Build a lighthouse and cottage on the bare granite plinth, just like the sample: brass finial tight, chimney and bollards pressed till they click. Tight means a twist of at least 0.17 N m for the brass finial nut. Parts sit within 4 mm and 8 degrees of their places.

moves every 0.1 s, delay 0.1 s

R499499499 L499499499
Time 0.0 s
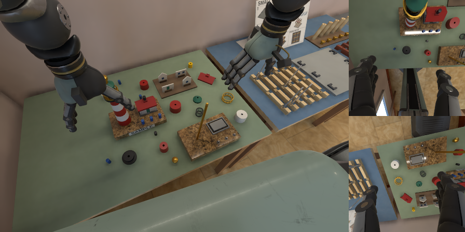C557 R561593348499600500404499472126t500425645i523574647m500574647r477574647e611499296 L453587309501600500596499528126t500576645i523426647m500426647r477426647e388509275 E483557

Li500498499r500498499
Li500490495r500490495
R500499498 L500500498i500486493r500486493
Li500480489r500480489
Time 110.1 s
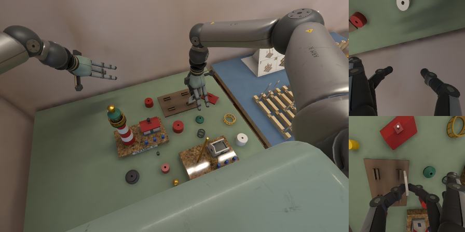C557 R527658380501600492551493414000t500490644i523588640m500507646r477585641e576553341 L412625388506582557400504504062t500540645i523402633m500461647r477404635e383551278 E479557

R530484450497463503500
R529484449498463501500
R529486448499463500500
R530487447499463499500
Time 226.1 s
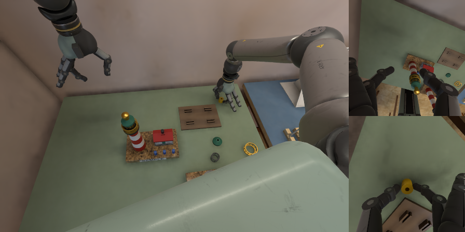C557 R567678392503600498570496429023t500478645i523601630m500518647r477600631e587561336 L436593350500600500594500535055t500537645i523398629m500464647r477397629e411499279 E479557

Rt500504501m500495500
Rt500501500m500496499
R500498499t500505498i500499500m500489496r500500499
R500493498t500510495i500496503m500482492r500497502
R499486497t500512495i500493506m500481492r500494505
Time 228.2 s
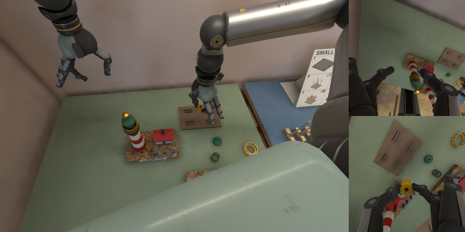C557 R527633344502600498569497428017t500480644i523587641m500516646r477578645e592534333 L437592350500600500594500535055t500537645i523398629m500464647r477397629e412499279 E479557

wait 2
R499499499
hold
R499500499
R499500499
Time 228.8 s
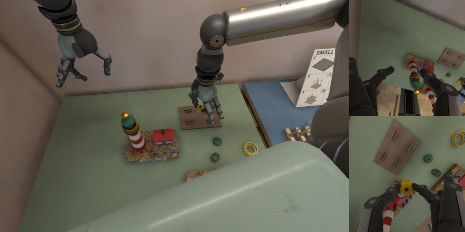C557 R526633344502600497569497428017t500480644i523587641m500516646r477578645e592534333 L437592350500600500594500535055t500537645i523398629m500464647r477397629e412499279 E479557

hold
R499499499
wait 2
B496501496
B485502485
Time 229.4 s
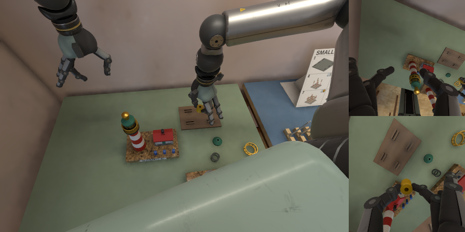C557 R526634345502600497569497428017t500480644i523587641m500516646r477578645e592534333 L437592350500600500594500535055t500537645i523398629m500464647r477397629e412499279 E479557

B470504470
B457507457
R503496493 B448509448
B444510445
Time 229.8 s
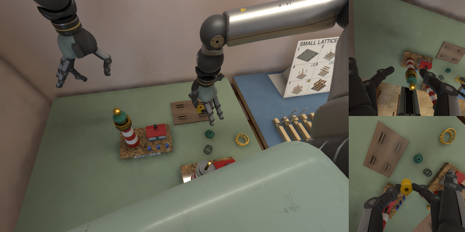C558 R527634343502600497569496428017t500480644i523587641m500516646r477578645e593534331 L437593348501600500594500535055t500537645i523398629m500464647r477397629e412498276 E479557

B446509447
B455508455
B467506465
B482503481
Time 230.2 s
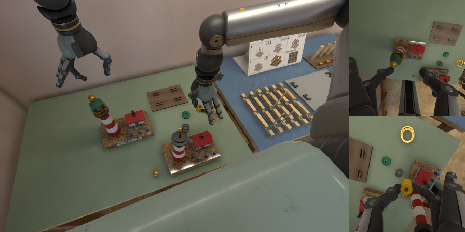C557 R525633346502600498569497428017t500480644i523587641m500516646r477578645e591534334 L436592351500600500594500535055t500537645i523398629m500464647r477397629e411500281 E479557

hold
hold
hold
hold
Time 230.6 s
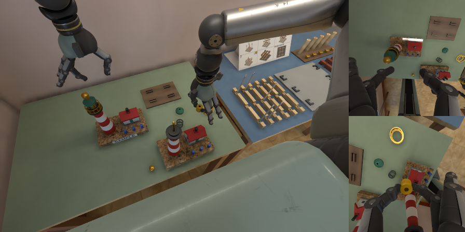C557 R526634345502600497569496428017t500480644i523587641m500516646r477578645e591534333 L436593351500600500594500535055t500537645i523398629m500464647r477397629e412499279 E479557

hold
hold
hold
hold
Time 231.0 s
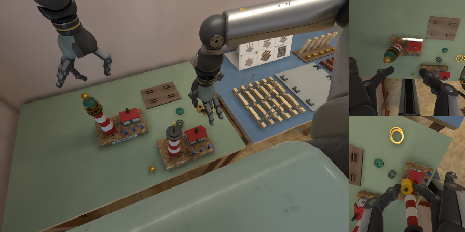C557 R526633345502600498569497428017t500480644i523587641m500516646r477578645e591534334 L437592350500600500594500535055t500537645i523398629m500464647r477397629e412499279 E479557

hold
hold
R496493493500501500500
R492486487e491488501
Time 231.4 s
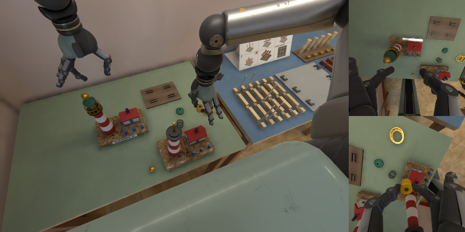C557 R526633344502600497569497428017t500480644i523587641m500516646r477578645e591534333 L437593350500600500594500535055t500537645i523398629m500464647r477397629e412499279 E479557

R484476479500503500500e486478501
R477467471500504500500e480467499
R473459466500504500500e476463497
R471456464e474464496
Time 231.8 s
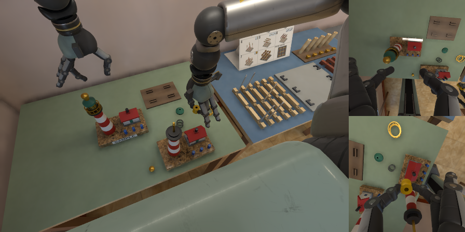C557 R518622335502600497566497425017t500480644i523587641m500516646r477578645e584521333 L436592350500600500594500535055t500537645i523398629m500464647r477397629e412499279 E479557

R470458464499498500500e472467495
R470464466499495500500e469464491
R473478472499496500500e469473493
R476492477499497500500
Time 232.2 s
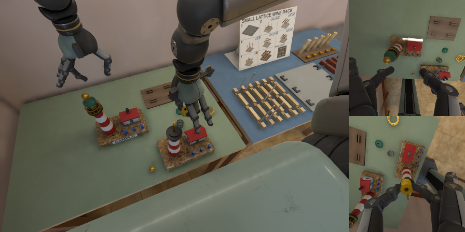C557 R506606321502600498568497427017t500480644i523587641m500516646r477578645e572506330 L437592350500600500594500535055t500537645i523398629m500464647r477397629e412499279 E479557

R481500482499498500500
R485502486
R492501492
hold
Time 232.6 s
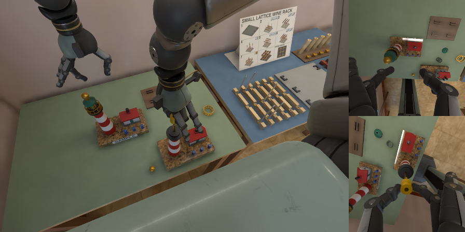C557 R498605314503600497570496428017t500480644i523587641m500516646r477578645e564505331 L437593350500600500594500535055t500537645i523398629m500464647r477397629e412499279 E479557

hold
hold
hold
hold
